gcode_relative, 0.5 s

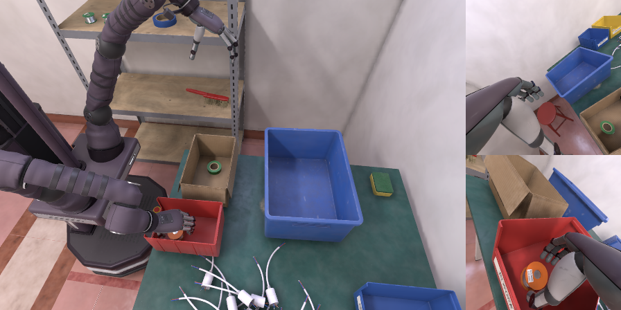R 527 -260 50, 1 0 -100, 83 56 1, 68, tips 15 0 139, 21 83 140, 3 84 140, -13 84 136, -27 87 121. L 615 168 467, 0 0 -100, -100 0 0, 114, tips 15 24 137, 21 -109 141, 4 -109 140, -13 -110 136, -28 -111 118. Camera 799 -603 933, -10 62 -78, 99 13 -2

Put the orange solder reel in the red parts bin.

T1 G91 G1 X3.1 Y12.0 Z107.1 A0.0 B0.0 C0.0 S68.7
